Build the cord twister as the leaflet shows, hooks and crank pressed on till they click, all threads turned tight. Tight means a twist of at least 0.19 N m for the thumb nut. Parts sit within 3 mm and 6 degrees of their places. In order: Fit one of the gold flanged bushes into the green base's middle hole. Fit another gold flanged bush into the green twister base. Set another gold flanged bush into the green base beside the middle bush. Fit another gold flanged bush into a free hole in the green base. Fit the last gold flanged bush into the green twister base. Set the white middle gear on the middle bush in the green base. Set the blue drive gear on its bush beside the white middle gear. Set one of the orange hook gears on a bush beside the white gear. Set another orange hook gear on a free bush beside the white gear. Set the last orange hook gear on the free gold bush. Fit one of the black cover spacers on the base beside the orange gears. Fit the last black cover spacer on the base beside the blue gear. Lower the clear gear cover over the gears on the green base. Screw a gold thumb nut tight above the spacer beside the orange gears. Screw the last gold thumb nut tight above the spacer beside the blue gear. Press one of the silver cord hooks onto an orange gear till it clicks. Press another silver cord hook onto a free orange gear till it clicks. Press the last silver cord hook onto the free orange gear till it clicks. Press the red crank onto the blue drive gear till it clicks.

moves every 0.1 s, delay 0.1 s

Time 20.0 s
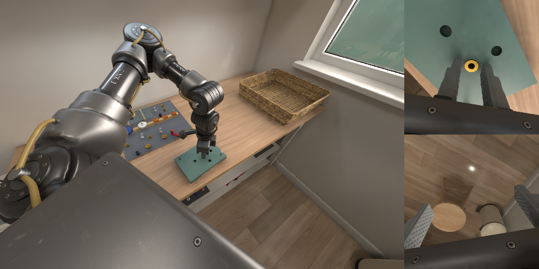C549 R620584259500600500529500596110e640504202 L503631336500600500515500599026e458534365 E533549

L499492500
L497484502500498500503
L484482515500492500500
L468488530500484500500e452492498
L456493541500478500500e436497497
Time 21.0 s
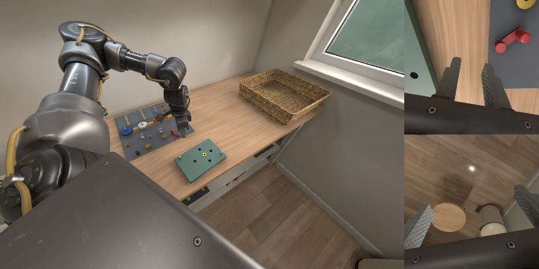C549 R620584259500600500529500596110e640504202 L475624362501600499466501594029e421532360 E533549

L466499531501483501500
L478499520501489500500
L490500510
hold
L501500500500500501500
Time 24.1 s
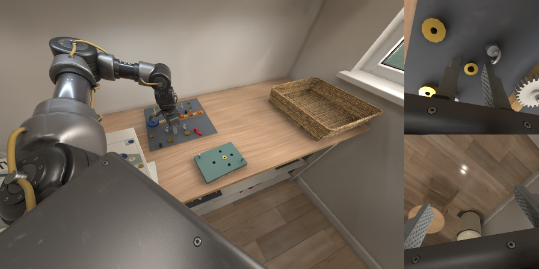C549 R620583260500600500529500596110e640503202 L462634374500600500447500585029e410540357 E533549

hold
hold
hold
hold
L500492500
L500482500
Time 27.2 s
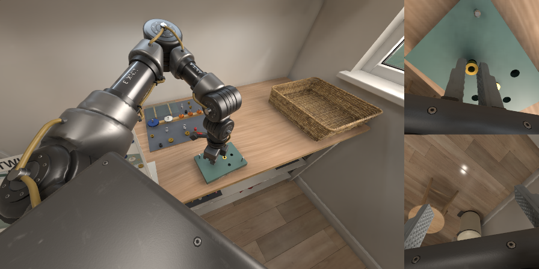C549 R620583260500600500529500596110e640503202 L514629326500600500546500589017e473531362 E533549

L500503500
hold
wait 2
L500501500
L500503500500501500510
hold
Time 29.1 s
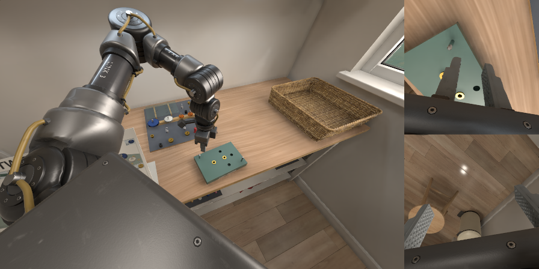C549 R620583259500600500529500596110e640504202 L499621344501600500516500599030e443527363 E533549

L458499551500474501500e446506494
L458500551500473500500e451507492
L458500552501473500500
L457501553501473501500
L457500553501473501500
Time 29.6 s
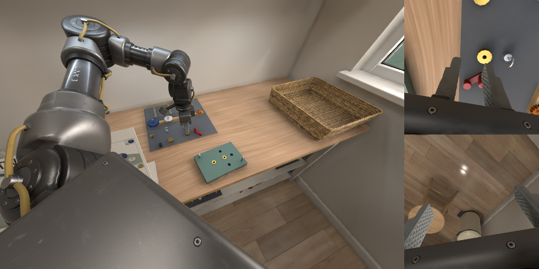C549 R620583260500600500529500596110e640503202 L477620370500600499470501595030e419531360 E533549

L458500552501474500500
L458499552501474500500e485505495
L458500552501474501500e493503498
L458500553501473501500e501502501
L459500552501474501500
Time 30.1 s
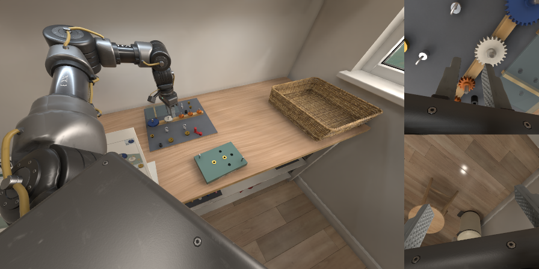C549 R620583260500600500529500596110e640503202 L455621396500600499430501571030e412534358 E533549

L461501550501475501500
L464502546501477501500
L474506534501483500500
L486509520501491500500
L495507509501496501500
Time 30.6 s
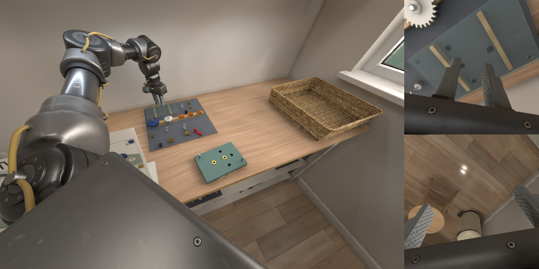C549 R620583259500600500529500596110e640503202 L438622417501600499409501541030e419537361 E533549

hold
hold
hold
hold
B500500495
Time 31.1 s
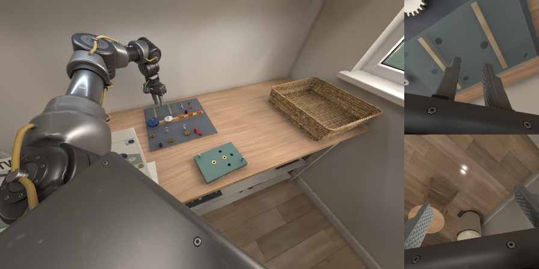C549 R620583260500600500529500596110e640503202 L437624419500600500407500538030e421539362 E533549

B500500482
R501500499 L502500500 B500500463
L504499500 B500500447
R502501497 B500500441
B500500445
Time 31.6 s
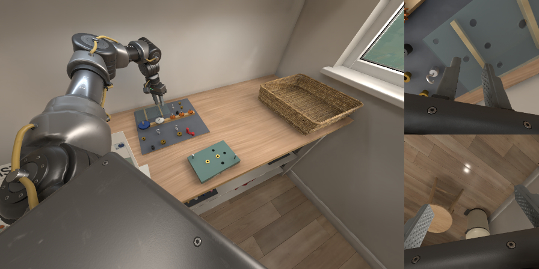C549 R620583259500600500529500596110e640503202 L437624419500600500408500538030e422539361 E533549

B500500457
R498499501 B500500475
R498499502 L497501500
L497501500
hold
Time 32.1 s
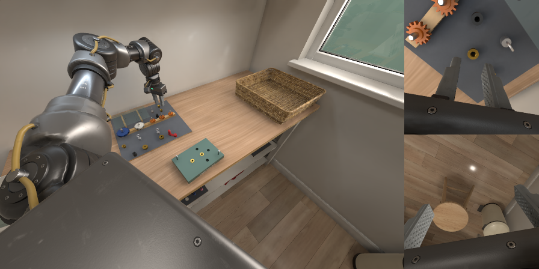C549 R620583259500600500529500596110e640504202 L437624419499600500408500538030e421539362 E533549

R500500500
hold
hold
hold
hold
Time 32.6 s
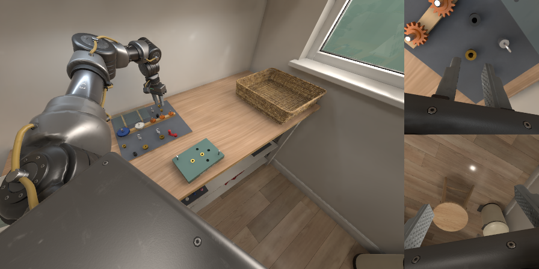C549 R620583259500600500529500596110e640504202 L437624419500600500408500538030e421539362 E533549

L500505500
L501511500
L501518500
L501521500
L500519500
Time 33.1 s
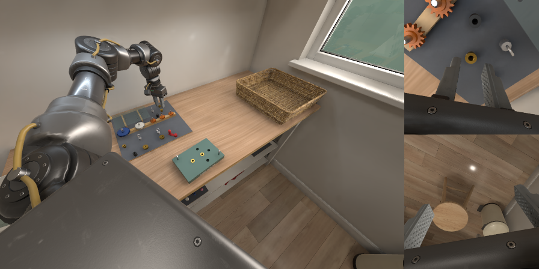C549 R620583259500600500529500596110e640504202 L437629419500600500408500538030e422543362 E533549

L500514500
L500508499
hold
L500500500
L500499500500500500478
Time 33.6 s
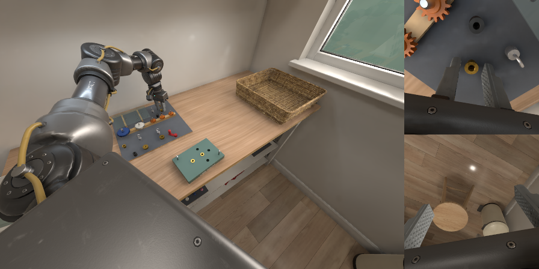C549 R620583259500600500529500596110e640504202 L437634419500600500408500538030e422545363 E533549

hold
L500500500
hold
hold
hold
L500492500
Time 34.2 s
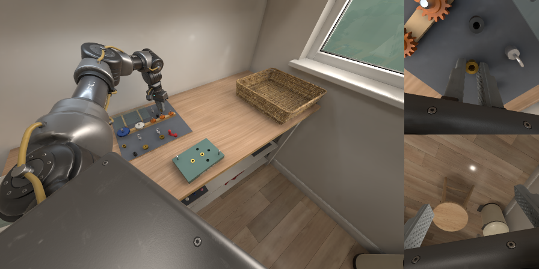C549 R620583259500600500529500596110e640504202 L437634419500600500408500538017e422545363 E533549

L501481499500501500500
L504467496500503500500
L510459489500506500500
L523469474500514500500e484478491
L536487459500523500500e482485491
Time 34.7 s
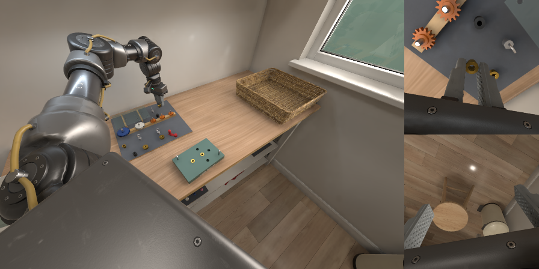C549 R620583259500600500529500596110e640504202 L440621416500600501410500544017e419538361 E533549

L544499451499528500500e487491493
L546501451499529500500e496494497
L547501450499529500500e503495500
L546500450499529500500e510495503
L545500450499529499500e517495505
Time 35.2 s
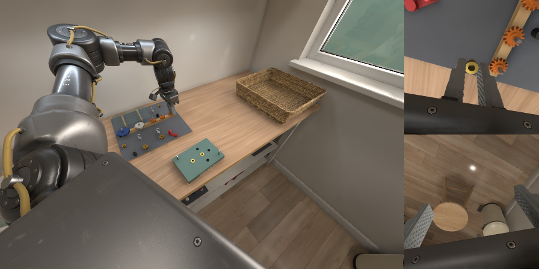C549 R620583259500600500529500596110e640503202 L465619390499600501445499584017e416532359 E533549

L546500450499529499500e522493506
L546501450499529500500e529494508
L546501450499529500500e536493508
L546501450499529500500e542492508
L547501450499529500500e547492507
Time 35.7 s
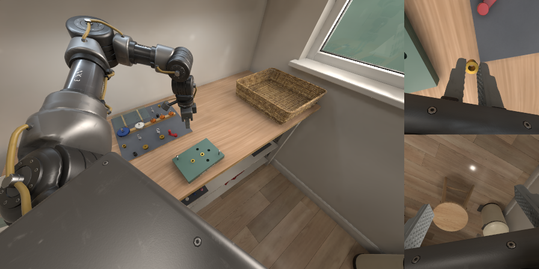C549 R620583259500600500529500596110e640503202 L488619365500600501493499600017e431528362 E533549

L546500450499529500500e552493505
L544502452499528500500e555495502
L537508460499523500500e549501501
L527516471499516500500e539508501
L514520484499509499500
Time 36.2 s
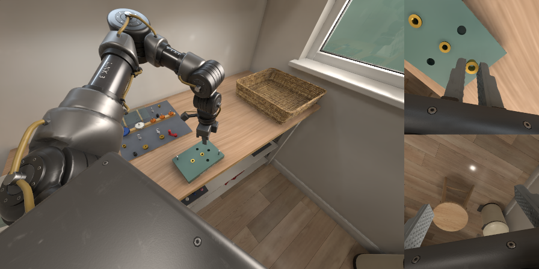C549 R620583259500600500529500596110e639503202 L506621345499600501533499594017e452526364 E533549

L504519494
L500513499
L500505500500500500500
hold
hold
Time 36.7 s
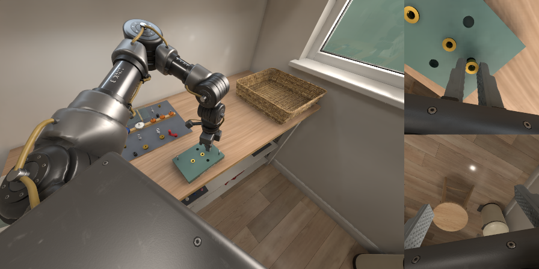C549 R620583259500600500529500596110e640504202 L509628342500600500538500592017e459532364 E533549

hold
L500502500
L500504500
L500506500
L500505500
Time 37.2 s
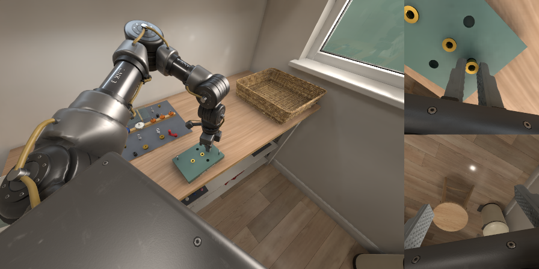C549 R620583259500600500529500596110e640504202 L509629342500600500538500592017e460533364 E533549

L500503500
hold
hold
L500502500
L500503500500500500510
L500502500500500500509
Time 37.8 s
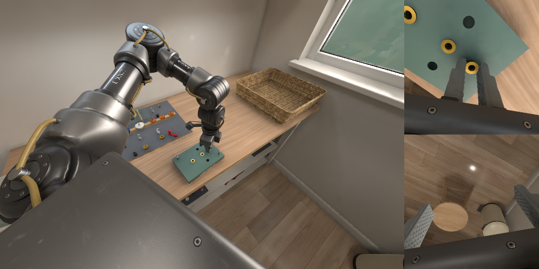C549 R620583259500600500529500596110e640504202 L509630342500600500538500592017e460534365 E533549

hold
hold
hold
hold
L500492500500500500503
L498484502500499500500
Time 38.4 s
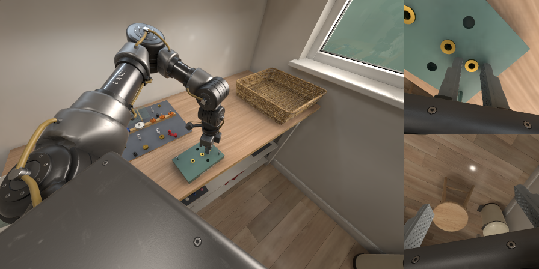C549 R620583259500600500529500596110e640504202 L509630342500600500538500592028e460533365 E533549

L488478513500493500500
L477478525501487499500
L465485539501480499500e450491498
L459494546501477499500
L457499550501475499500
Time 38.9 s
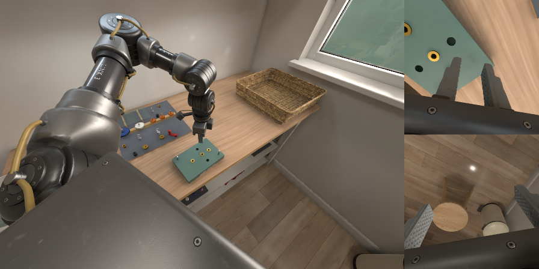C549 R620583259500600500529500596110e640504202 L496621356501600502514498599029e441529364 E533549

L456501550502474499500
L457500549502474499500
L457500549502474499500e461506491
L457500549502475498500e468506491
L457500550502475498500e471505491
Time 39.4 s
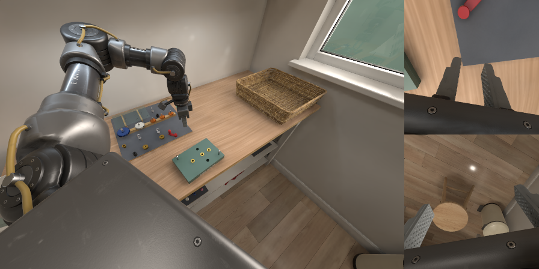C549 R620583259500600500529500596110e640504202 L474622381503600504469497595029e418533360 E533549

L457500550502475498500
L456500551502474498500
L456500550502474498500
L457499551502475498500
L458499550502475498500e505503503
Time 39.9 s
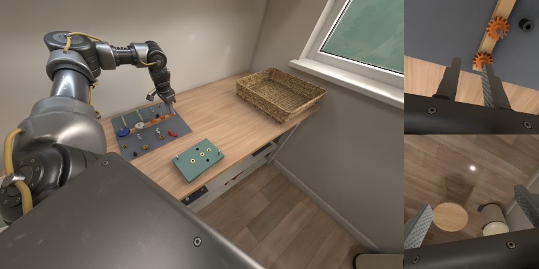C549 R620583259500600500529500596110e640504202 L452622406504600508431497572029e410537357 E533549

L458500550501475498500e513502506
L460500548501476498500
L464503544502478498500
L475508530502485499500
L487512517501492500500
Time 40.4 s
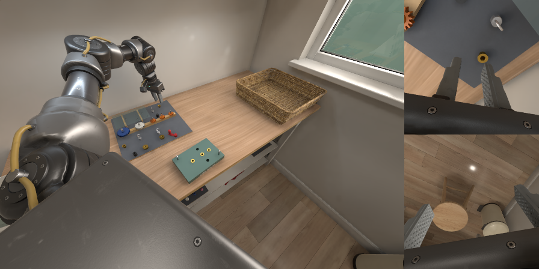C549 R620583259500600500529500596110e640504202 L432623428505599510408500540029e419541361 E533549

L497508507
L500503502
L502500500501500500500
L501500500
hold
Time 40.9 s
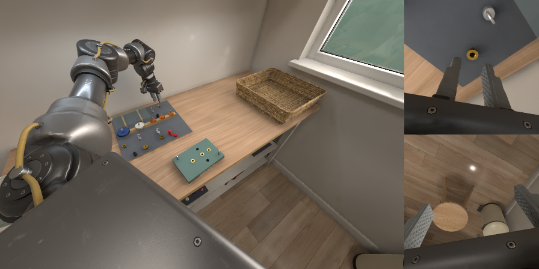C549 R620583259500600500529500596110e640504202 L431625430504599511407500538029e421543362 E533549

hold
hold
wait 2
L500508500
L500517501
L500521500
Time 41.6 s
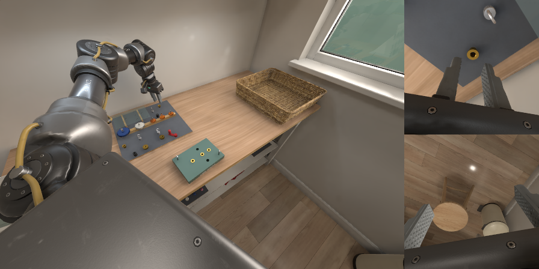C549 R620583259500600500529500596110e640504202 L432626430504599511407500538029e421543362 E533549

L500519500
L499512500
hold
hold
L501499500500500500479
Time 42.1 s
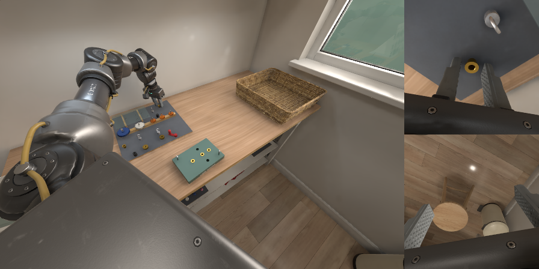C549 R620583259500600500529500596110e640504202 L431634430504599511407500538029e422548363 E533549

hold
L500500500
hold
hold
hold
hold
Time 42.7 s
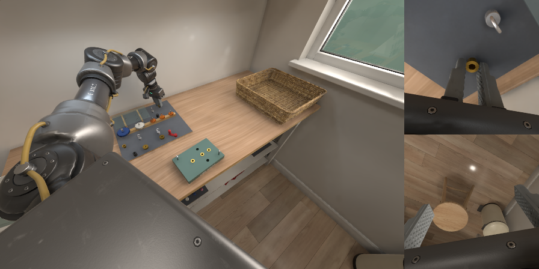C549 R620583259500600500529500596110e640504202 L432634430504599511407500538017e422548363 E533549

hold
L499500499
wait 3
L500493500
L501483500500501500500
L503466496500503500500
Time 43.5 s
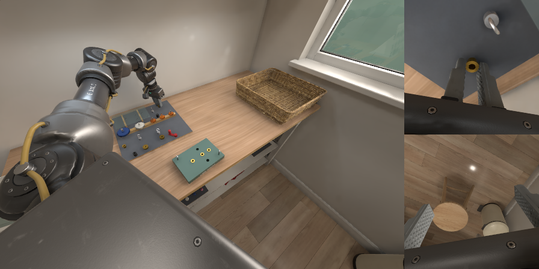C549 R620583259500600500529500596110e640504202 L431633430504599511407500538017e421547363 E533549

L507456489500506501500
L519463474499516502500
L530480458498527502500
L537493449497533503500
L539499447497535503500
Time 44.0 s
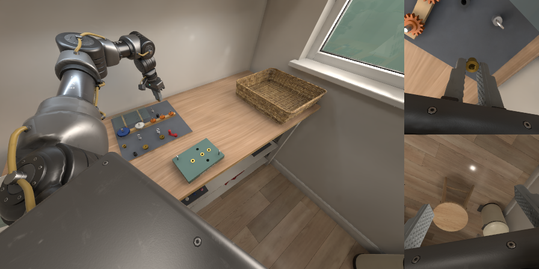C549 R620583259500600500529500596110e640504202 L440617418504599509421498562017e410536357 E533549

L539501447497535502500
L540500446497536501500
L539500446497535501500e500494499
L540500446498535501500e507488501
L539501446497535500500e514485503
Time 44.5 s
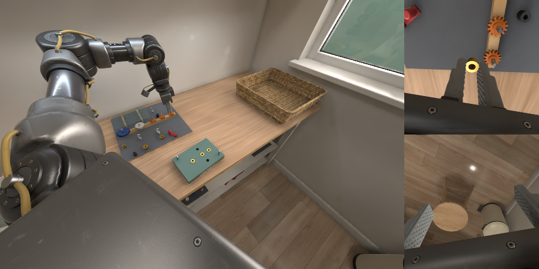C549 R620583259500600500529500596110e640504202 L460617391504600504472498596017e409534356 E533549

L540501446497536500500e518486505
L540501447497535500500
L540501446497536499500
L539501446497535499500
L540500446497535498500e538491509
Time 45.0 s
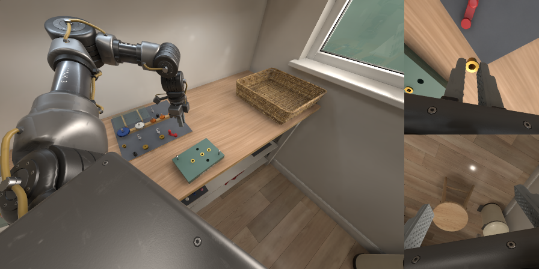C549 R620583259500600500529500596110e640504202 L480617365505600498533501594017e421528360 E533549

L540500446497535498500e544490508
L540501446497535498500e549491507
L539502446497535497500e551499506
L538504449498533497500e552504506
L530514459498526497500e546512505
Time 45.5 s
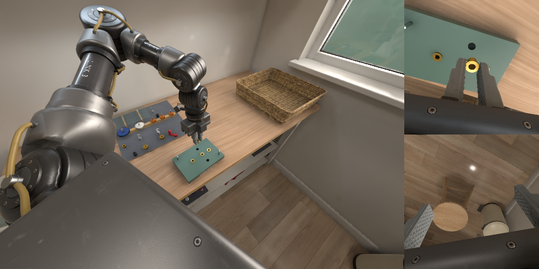C549 R620583259500600500529500596110e640504202 L498617341504600492578501563017e441525363 E533549

L520523472498518498500
L510526485498510499500
L504522495
L501512499
hold
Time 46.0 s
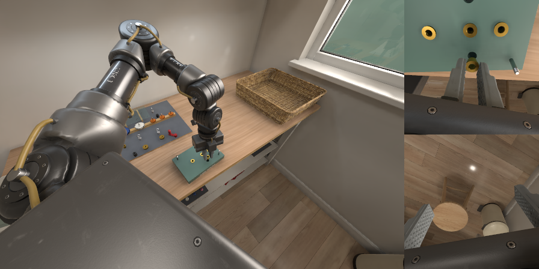C549 R620583259500600500529500596110e640504202 L507627328504599488592501538017e457534365 E533549

hold
L500500500
hold
L499502500
L499504500
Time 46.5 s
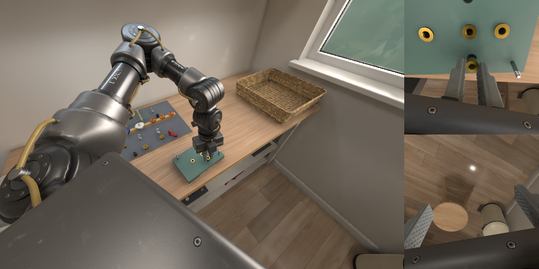C549 R620583259500600500529500596110e640504202 L507628328504599489592500538017e457534365 E533549

L499505499
L500505500
L500504500
hold
hold
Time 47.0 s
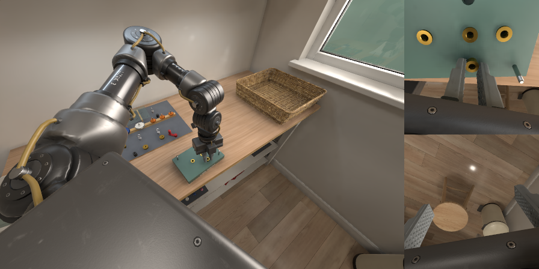C549 R620583259500600500529500596110e640504202 L507630328504599489592500538017e457536365 E533549

hold
L500501500
L500503500501500500510
L500502500500500500509
L500501500
hold
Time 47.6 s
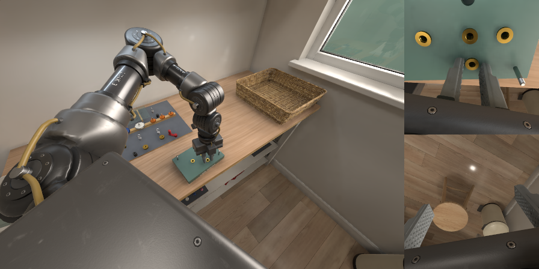C549 R620583259500600500529500596110e640504202 L507631328504599489592500538026e457536365 E533549

hold
hold
L499491500501500500503
L495483503501498500500
L480481514501492501500
L463485526501485502500e449487498
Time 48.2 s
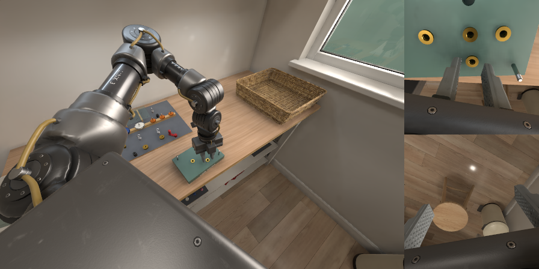C549 R620584259500600500529500596110e639504202 L506626329504599490592500540029e452533365 E533549

L450492535501479503500e438493495
L444497539502477503500
L443500541502476503500
L443501540503476503500
L443501540503476503500
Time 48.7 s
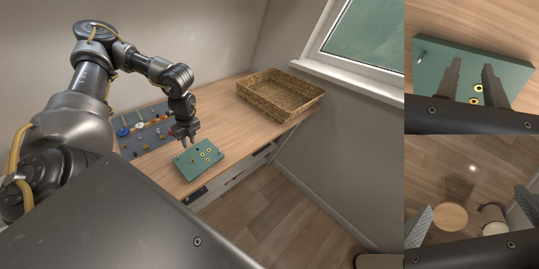C549 R620583259500600500529500596110e640504202 L483623345504600493573502568029e425532362 E533549

L443501540503476503500e447508478
L445500540503477503500
L449500537503478503500
L461500528503483502500
L474500519502489501500
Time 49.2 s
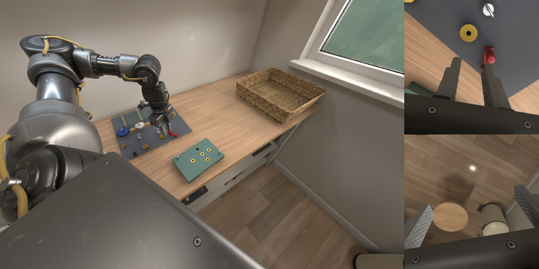C549 R620583259500600500529500596110e640503202 L453623366501600499536501593029e396539349 E533549

L488500510
hold
L500500501501500501500
hold
hold
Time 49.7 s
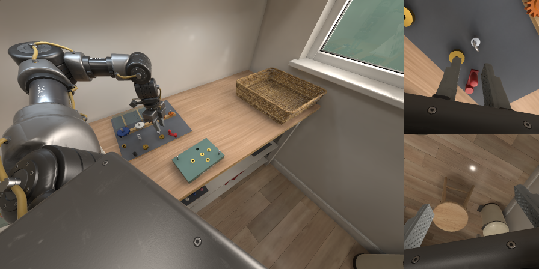C549 R620583259500600500529500596110e639503202 L448624370500600500530500595029e394540348 E533549

B500500504
B500500517
B500500536
R499500501 L498500500 B500500552
R498499502 B500500562
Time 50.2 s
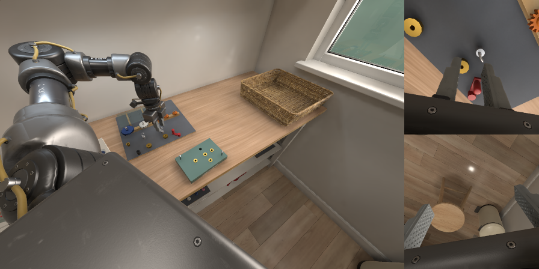C549 R620583260500600500529500596110e639504202 L448623370500600500530500595029e394540349 E533549

R498499502 B500500566
L499500499 B500500564
B500500554
L501499499 B500500540
B500500522
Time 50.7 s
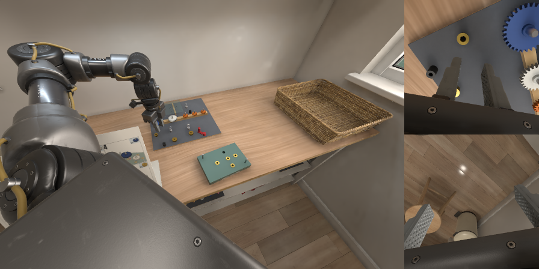C549 R620583260500600500529500596110e640503204 L448624370500600500530500595029e392540346 E533549

R501500498 L502499500
L503499500
hold
L500500500
hold
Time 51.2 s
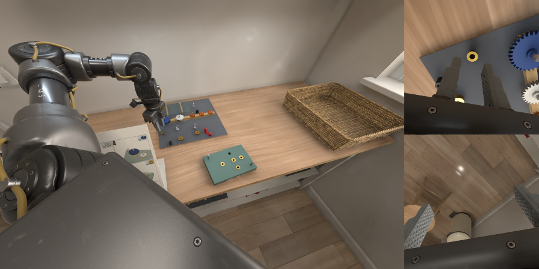C549 R620583260500600500529500596110e639503202 L448623370500600500530500595029e394539348 E533549

hold
hold
hold
L501505500
L501511500
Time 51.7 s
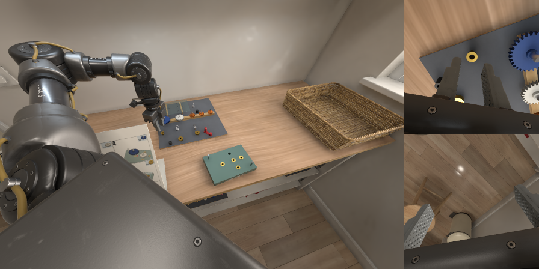C549 R620583260500600500529500596110e640503202 L448623370500600500530500595029e394540348 E533549

L501518500
L502521500
L501519500
L500514500
L500507500
